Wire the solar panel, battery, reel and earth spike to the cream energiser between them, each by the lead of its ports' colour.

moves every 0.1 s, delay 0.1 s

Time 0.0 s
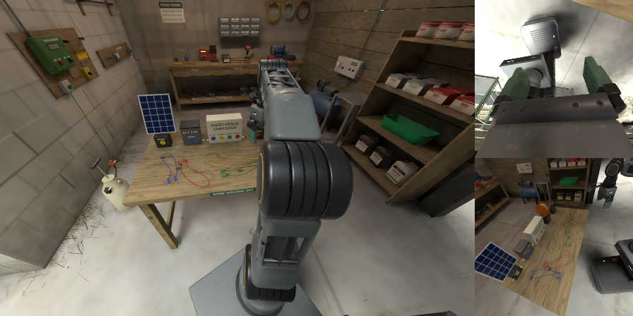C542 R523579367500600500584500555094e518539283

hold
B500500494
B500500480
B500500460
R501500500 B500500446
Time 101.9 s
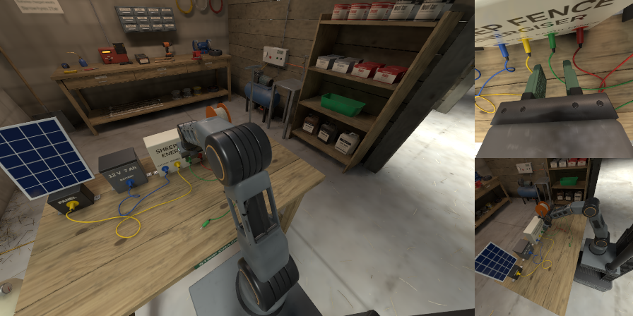C542 R445622389477590536584500555032e499547304

hold
hold
hold
R502501496500496500500
R504502490500491500500
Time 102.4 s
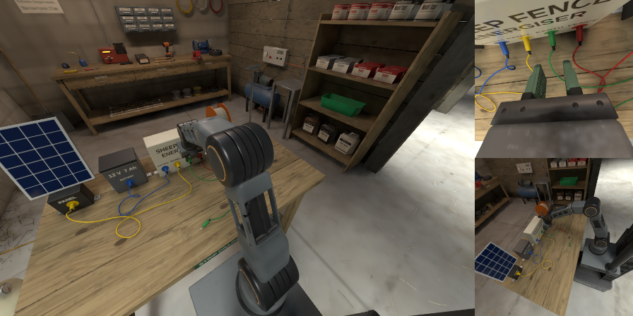C542 R446622389477591536584500555032e500546304

R507504480500484500500
R509506471500477500500
R511507466500473500500
R512508464500471500500
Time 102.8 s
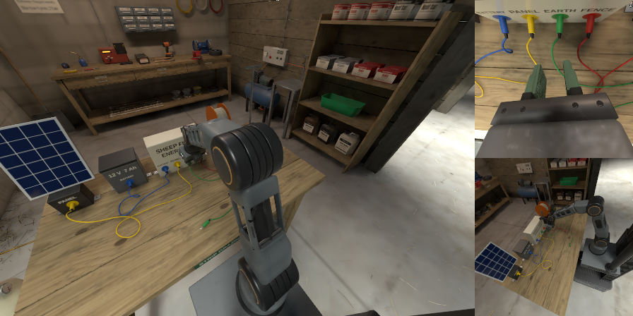C542 R448623381469590530569500572032e504544299

R513509463499469500500
R513508462499469500500
R513508462500469500500
R514509462500469500500
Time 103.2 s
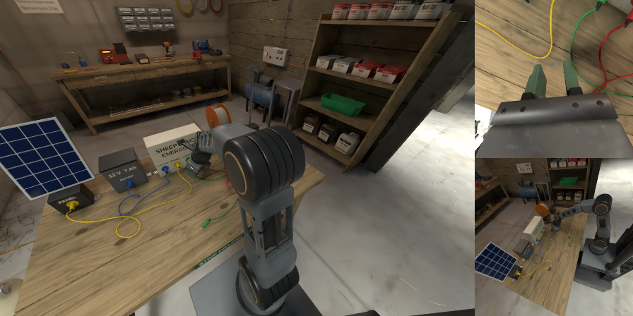C542 R453627365460590514533500594032e509541292

R514509462500469499500
R514508462500470499500
R514508462500470500500
R515509462500469500500
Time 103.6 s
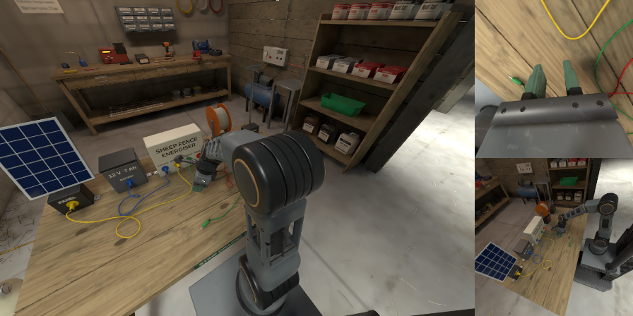C542 R459630349458591495489500599032e512540286

R515509463500469500500
R515508463500470500500
R515507465499472499500
R514507468500474499500
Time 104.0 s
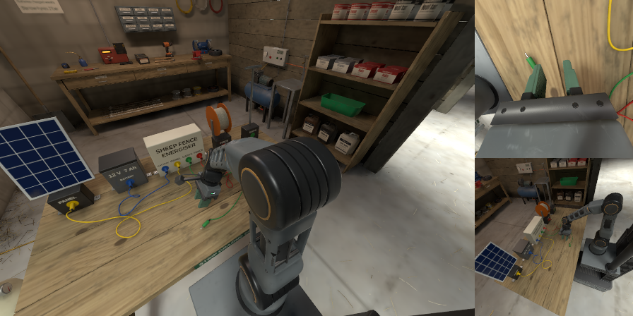C542 R465634333464590478447499585032e515539282

R510506477500480500500
R506503485499487500500
R503501494
hold
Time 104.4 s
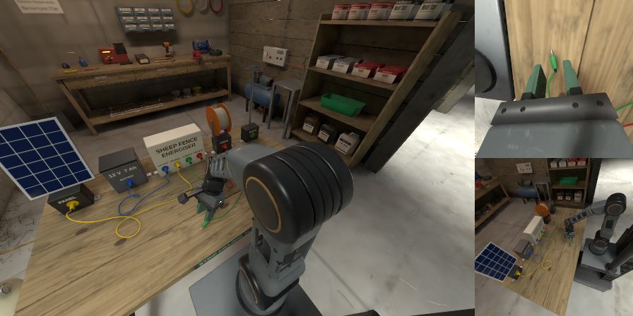C542 R470636322472591468424500565032e516539279

R500500500500500500500
hold
hold
R500505500
R500511500
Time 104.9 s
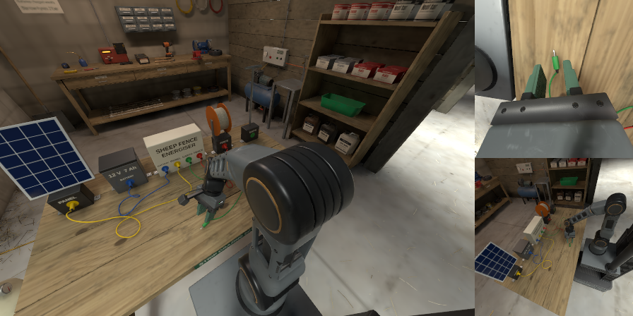C542 R470636322473590467424500564032e516539279

R500518500
R499522501501500500500
R499522501
R500518500
